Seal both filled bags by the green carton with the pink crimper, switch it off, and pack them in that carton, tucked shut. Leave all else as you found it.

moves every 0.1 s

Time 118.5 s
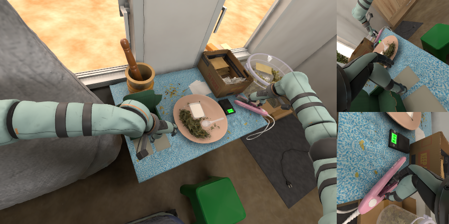C558 R630627346544590501418539541015t507516604i514552604m505537555e616568269 L513617294500600499408500460067t513501605i518421605m504421606e424555267 E483530

R501503500501510504500t506507500i499503501m500500501
R501503500501509503500t506506500
R501503499501504502500t507506500i499505501m500500502
R500503498t507505500m500500503
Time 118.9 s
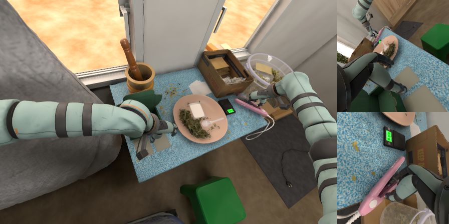C558 R630627347541591498421537549016t506516604i513554605m505537557e616568269 L513617294500600499408500460067t513501605i518421605m504421606e424554267 E483530

hold
Rt507506500i500501500m500500503
R501504497498500499500t507512499i500495499
R501504497496499495500t508518497i502488497m500500499
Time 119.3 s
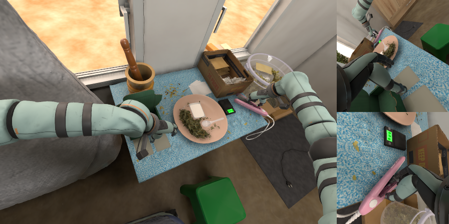C558 R630627347544590496422540548015t506517604i513554605m505536560e615568269 L513617294500600499408500460067t513501605i518421605m504421606e424554267 E483530

R501504497495499492500t508519497i502487497
R501504497494499491500t508515498i501492498m500500498
R501503497496499494500t507512498i499498499
R501503497498500498500t507509499i499501500
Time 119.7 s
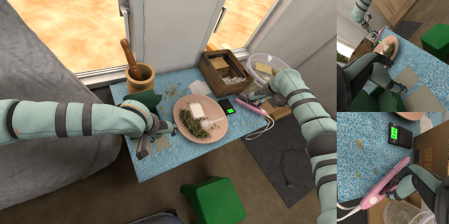C558 R631628346554584491426552544010t506520604i514549604m505536558e614567271 L513617294500600499408500460067t513501605i518421605m504421606e424554266 E483530

hold
hold
R500502498502501504500
R500502499504502507500t507507499i500501500m500500501
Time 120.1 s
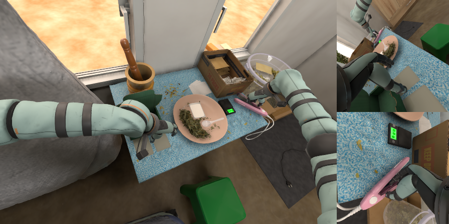C558 R631628346551586492425549545011t506519604i514550604m505536558e614567271 L513617294500600499408500460067t513501605i518421605m504421606e424554266 E483530

R500501499505503508500t507505500i499504501m500500502
R500501499505504508500t507503500i499507501m500500504
R500502500503509506500t507502500i498507501m500500504
R501503501501513502500t508504500i499506501m500500502
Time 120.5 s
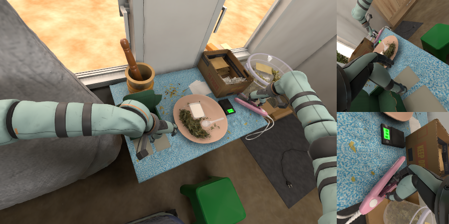C558 R631627347543590492427540555016t506517604i513556605m506536562e615568270 L513617294500600499408500460067t513501605i518421605m504421606e424554266 E483530

R501503499500509501500t510505501m500500501
Rt511507501
R500503498t513508500
Rt513509499i499502500
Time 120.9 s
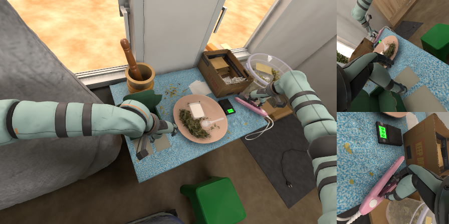C558 R631627348543590490430540559018t507516605i513557605m506536562e615568270 L513617294500600499408500460067t513501605i518421605m504421606e424554267 E483530

Rt513510499
R500504498501501501500t514511499
Rt514512498
Rt508510499i500498500
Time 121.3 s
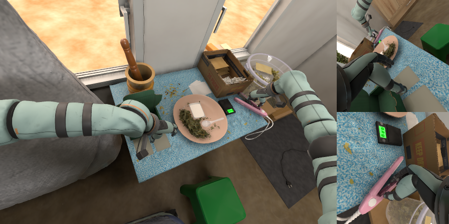C558 R631627348543590490430540559018t509516605i513558605m506536562e615568270 L513617294500600499408500460067t513501605i518421605m504421606e424555267 E483530

Rt505512498i500493499m500500498
Rt505516497i501489497m500500497
Rt505517497i501489497
Rt506515498i500495499m500500497
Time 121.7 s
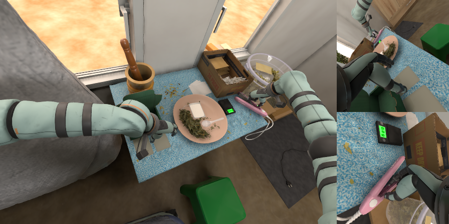C558 R631627348543590490430540559014t507516604i514551604m506536560e615568270 L513617294500600499408500460067t513501605i518421605m504421606e424554267 E483530

Rt506512498i500500501m500500497
hold
R500503498500501501500t507511499i500501500m500500498
R500503498500505501500t506510499i499501500m500501499
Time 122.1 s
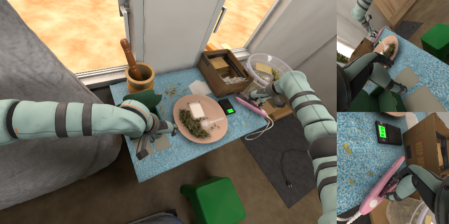C558 R631627347543590489431540560015t507516604i514552604m506536556e615568270 L513617294500600499408500460067t513501605i518421605m504421606e424554267 E483530

R500503499501509501500t506509499i499502500
R501503499501507501500t506508500m500500501
Ri499503501m500500502
Rt507507500m500500503
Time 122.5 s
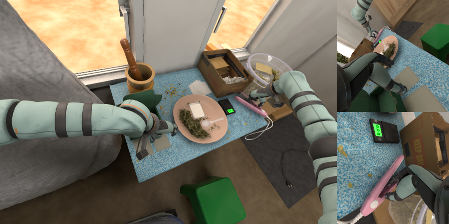C558 R631627348542590487436540565015t505517604i514552604m506537558e615568270 L513617294500600499408500460067t513501605i518421605m504421606e424554267 E483530

R500503498500501501500i499503501
Rm500500502
Rt508508500i500502500
R500504498499501500500t508510499i500499500
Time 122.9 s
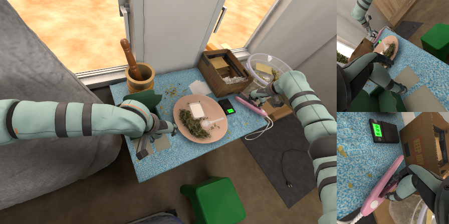C558 R631627348542590486436540566015t505517604i514553604m506537560e615567270 L513617294500600499408500460067t513501605i518421605m504421606e424554267 E483530

R501504498496502497500t508512498i500498499m500500499
R501504497495502496500t508513498i500497499
R501503497495501496500
R501503497494501495500
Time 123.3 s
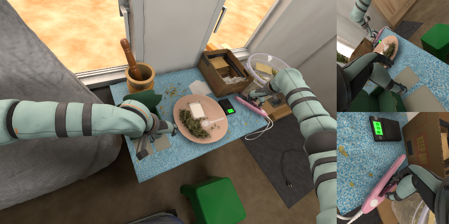C558 R631628347546586480439548564014t506518604i514553604m506537559e613567273 L513617294500600499408500460067t513501605i518421605m504421606e424554266 E483530

R501503496494501494500
R501502496496501496500t506511499
Rt505509499
hold
hold
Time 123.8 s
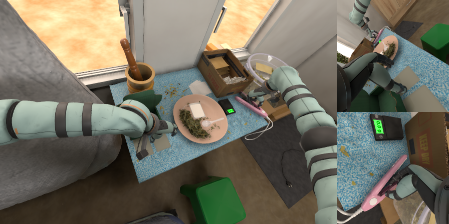C558 R632627347551582474443555561011t508521604i514553604m506537558e611566275 L513617294500600499408500460067t513501605i518421605m504421606e424554266 E483530

R501495497
R501487496t504508499i500496499
R500480497501504500500t504507499i500497500
R499478498504508500500t501496501i499505502m499499503
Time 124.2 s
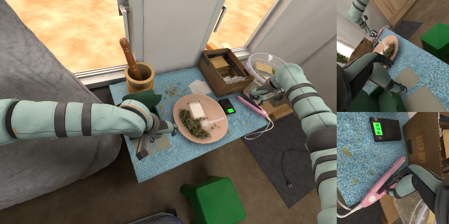C559 R632623346550582473444554563002t512528603i514550604m506537559e613564273 L513617294500600499408500460067t513501605i518421605m504421606e423554266 E483530

R500484499506512501500
R501492499507515502500i499505501
R501496499507516501500m500501501
R500497499506514501500m500501501
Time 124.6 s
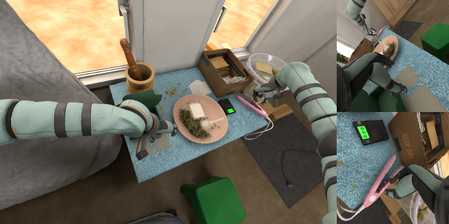C558 R632619346544585472456548576010t512523604i513555606m505536561e617563269 L513617294500600499408500460067t513501605i518421605m504421606e423554266 E483530

hold
hold
R499498498500500500500
R499498498501501500500
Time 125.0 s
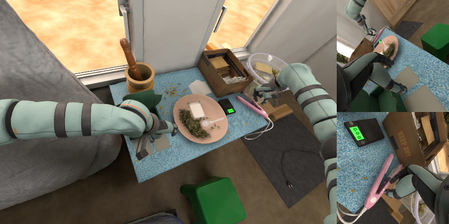C558 R632619346541587471464544582011t512523604i513556606m505537562e618563268 L513617294500600499408500460067t513501605i518421605m504421606e423554266 E483530

R500498498502503500500
R500497499504509501500
R501497499506514501500
R501498499507516501500
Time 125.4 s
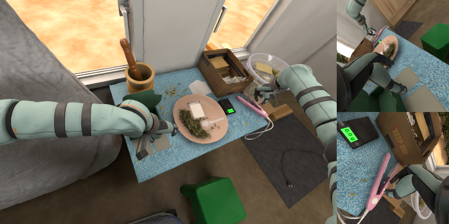C558 R632619346537589471474539588011t512523604i513556606m505537562e619562266 L513617294500600499408500460067t513501605i518421605m504421606e423554266 E483530

R500498499508517501500
R500497499508517501500
R501497499508516501500
R501498499508516501500
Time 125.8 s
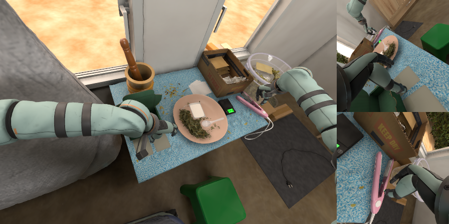C558 R632619347528592474498528596011t512523604i513556606m505537562e622562263 L513617294500600499408500460067t513501605i518421605m504421606e423554266 E483530

R501498499508516501500 L500498499
R501498499508516501500
R501498498507516501500
R500498499507516502500
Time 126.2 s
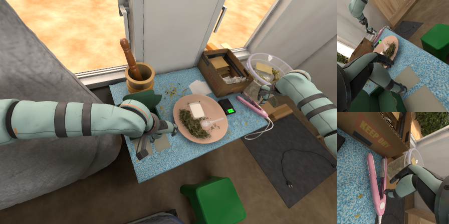C558 R632619347520596479522516596011t512523604i513556606m505537562e624562260 L513617294500600499408500460067t513501605i518421605m504421606e423554266 E483530

R500498499508517501500
R501498499508517501500
R501498498507516501500
R500498498507516501500
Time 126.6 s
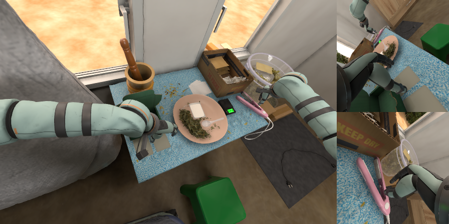C558 R633619347514598486546506589011t512523604i513556606m505537562e624564258 L513617294500600499408500460067t513501605i518421605m504421606e423554266 E483530

R500498499508516501500
R500498499508517501500
R500499498508517501500
R500499499508516501500
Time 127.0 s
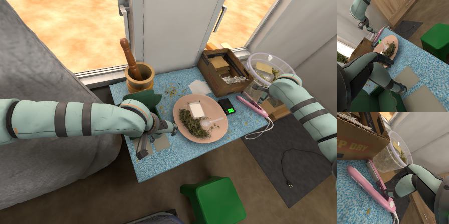C558 R633619347510599494564498577011t512523604i513556606m505537562e623566258 L513617294500600499408500460067t513501605i518421605m504421606e423554266 E483530

R500498499507516501500
R500498499507516501500
R500498499508516501500
R499498498508517501500
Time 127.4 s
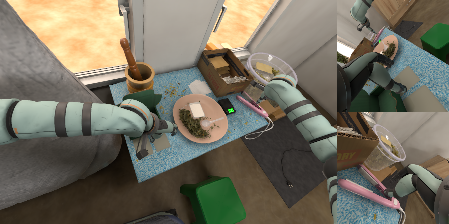C558 R633619348508600504583491555011t512523604i513556606m505537562e621570258 L513617294500600499408500460067t513501605i518421605m504421606e423554266 E483530

R500498498507517501500
R500499499507516501500
R500498499508516501500
R500498498508516501500
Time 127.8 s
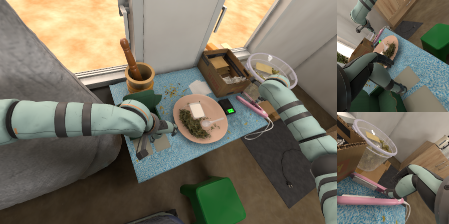C558 R633619348508599514594488530011t512523604i513556606m505537562e618575259 L513617294500600499408500460067t513501605i518421605m504421606e423554266 E483530

R499499499507515501500
R499498499504510500500
hold
hold
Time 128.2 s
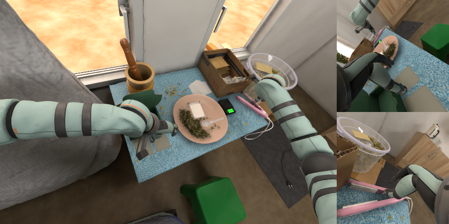C558 R633619348510598519598487515011t512523604i513556606m505537562e615578261 L513617294500600499408500460067t513501605i518421605m504421606e423554266 E483530

hold
R501506496500506501500
R502513495500511501500
R501513496500508501500
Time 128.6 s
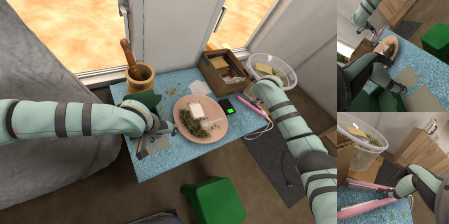C558 R634622347510598518599488509011t512523604i513556606m505537562e613580262 L513617294500600499408500460067t513501605i518421605m504421606e423554266 E483530

R500509498
R500508498
R500507498
R500504499
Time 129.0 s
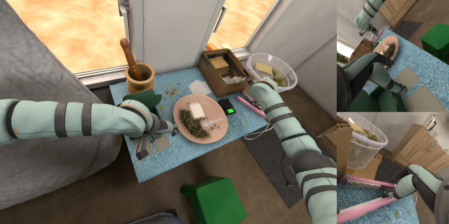C558 R634627347510598518599489504011t512523604i513556606m505537562e611581262 L513617294500600499408500460067t513501605i518421605m504421606e423554266 E483530

hold
hold
hold
hold
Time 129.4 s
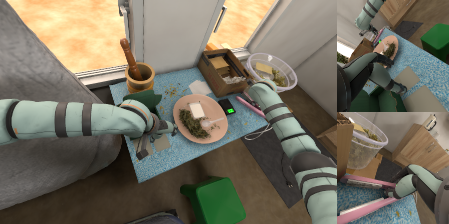C558 R634628347510598518599489504011t513523604i513556606m505537562e611581263 L513617294500600499408500460067t513501605i518421605m504421606e423554266 E483530

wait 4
Ri500498500
Ri500494500
hold
Ri501494500
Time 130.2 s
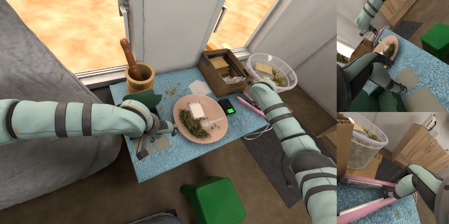C558 R634628347510598518599489504009t513523605i513552606m505537562e611581263 L513617294500600499408500460067t513501605i518421605m504421606e423554266 E483530

Rt500502500i500497499
Rt501510498i502490497m500500499
Rt502518494i503484493m500500497
Rt502519494i503484493
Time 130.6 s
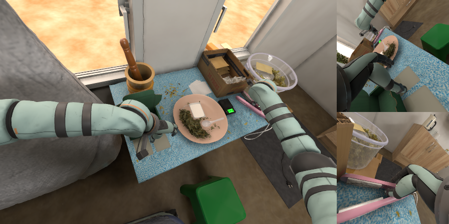C558 R634628347510598518599489504005t512525604i514549605m505537560e611581263 L513617294500600499408500460067t513501605i518421605m504421606e423554266 E483530

Rt502511497i501490496m500500497
Rt502508498i500493498m500500497
hold
Rm500500497
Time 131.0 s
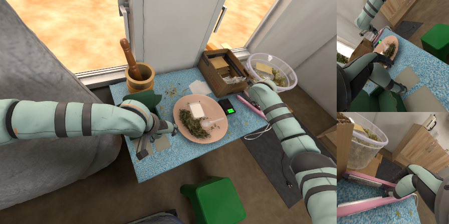C558 R634628347510598518599489505006t512525604i513550605m505537557e611581263 L513617294500600499408500460067t513501605i518421605m504421606e423554266 E483530

hold
hold
Rm500500498
hold
hold
Rt502508498m500501498
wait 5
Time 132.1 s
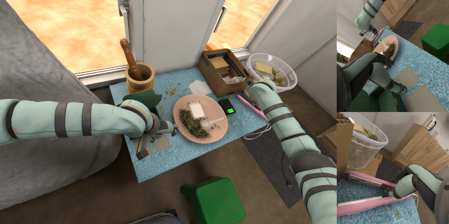C558 R634628347510598518599489505006t513525604i513550605m505538553e611581263 L513617294500600499408500460067t513501605i518421605m504421606e423554266 E483530

Rt502510497i501491497
Rt503513496i502488495
Rt503514496i502487495
hold
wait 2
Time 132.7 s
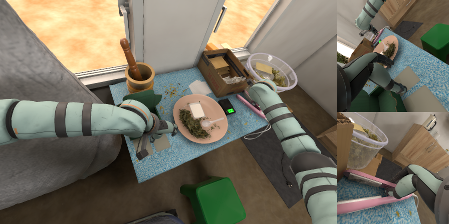C558 R634628347510598518599489505006t513525604i513549605m505538553e611581263 L513617294500600499408500460067t513501605i518421605m504421606e423554266 E483530

R497497498500494500500
R495497498500488500500e511494492
R494497498500486500500
R494497498500485500500
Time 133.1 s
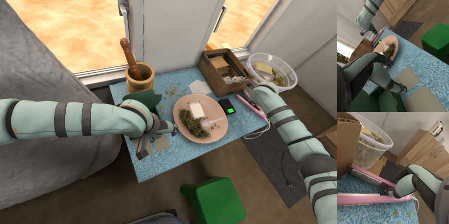C559 R633628346508598519598489519005t514526604i513549605m505538553e616579259 L513617294500600499408500460067t513501605i518421605m504421606e423554266 E483530

R495497498500485500500
R496498498500485500500
R495498497501485500500
R496498497501485500500
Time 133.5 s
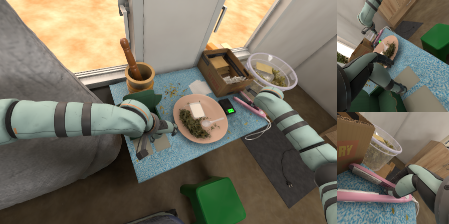C559 R630628346504598520590488541005t515526604i513549605m505538553e621576254 L513617294500600499408500460067t513501605i518421605m504421606e423554266 E483530

R496499497500486500500t499513496
R496499497500487500500t500511496i502490496
R498499497499493500500t500504499i501497499
R500499499498501500500t500499500i500501500
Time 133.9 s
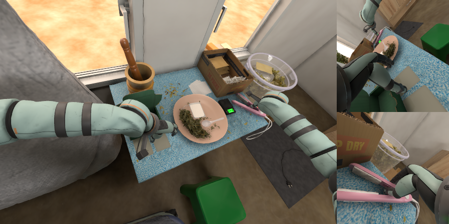C558 R629628345500598520582488556005t515525604i513549605m505538553e624573251 L513617294500600499408500460067t513501605i518421605m504421606e423554266 E483530

R501499500496507500500t500499500i500501500
R501498500494511499500t500498500i499502500
R501498499493512499500t500498500i499503500
R500498498493512499500t500497500i500504500
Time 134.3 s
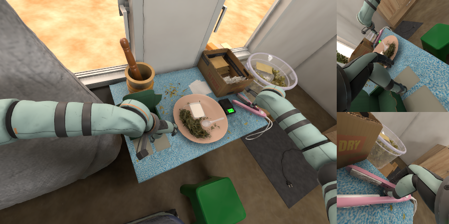C559 R630628345502599511589493545009t515522605i513551605m505538553e620575256 L513617294500600499408500460067t513501605i518421605m504421606e423554266 E483530

R500498498493512498500
R500498498494511498500
R499497499497507499500
R499497499499502500500t500499499
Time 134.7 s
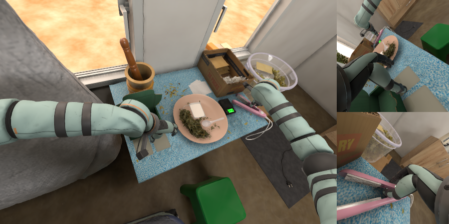C559 R630628344505600502595494531013t515520605i513554605m505538553e615577261 L513617294500600499408500460067t513501605i518421605m504421606e423554266 E483530

hold
hold
hold
hold
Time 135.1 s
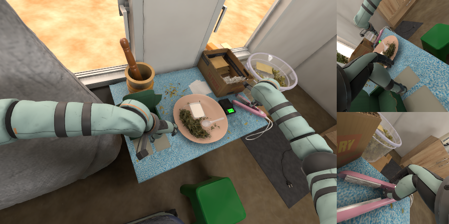C559 R630628344505600502595495532014t515520604i513554605m505538553e615577261 L513617294500600499408500460067t513501605i518421605m504421606e423554266 E483530

Rt497498501i499497501m500498510
hold
Ri500496500
Rt499500500i501493499
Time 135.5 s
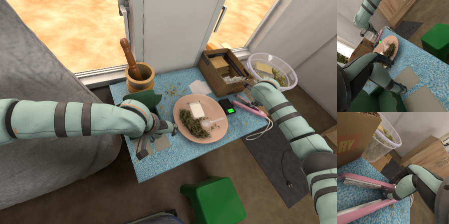C559 R630628345505600502595495532013t513518605i513551606m505536562e615577261 L513617294500600499408500460067t513501605i518421605m504421606e423554266 E483530

Ri501493500
hold
Rt501506499i501495498
Rt502519495i503485492m500500498
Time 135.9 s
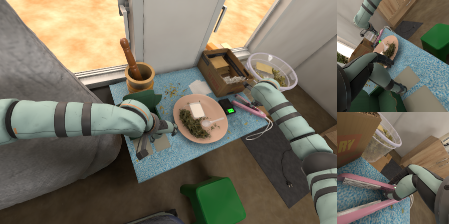C559 R630628344505600502595495532009t513519604i514546605m505536562e615577261 L513617294500600499408500460067t513501605i518421605m504421606e423554266 E483530

Rt503530490i505476486m500500497
Rt503531488i505474484
Ri505475485m500500497
Rt504528488m500500497
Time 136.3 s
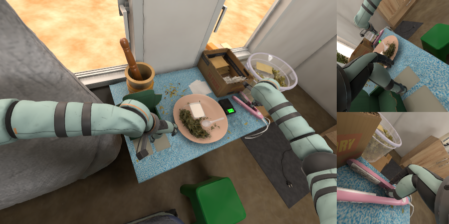C559 R630628344505600502595495532002t512525603i514542604m505536559e615577261 L513617294500600499408500460067t513501605i518421605m504421606e423554266 E483530

Ri505475484
Rm500500497
hold
hold
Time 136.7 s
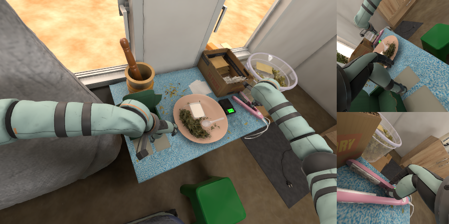C559 R630628344505600502595495532002t512525604i515542604m505536556e615577261 L513617294500600499408500460067t513501605i518421605m504421606e423554266 E483530

Rm500500498
hold
hold
Rm500501499
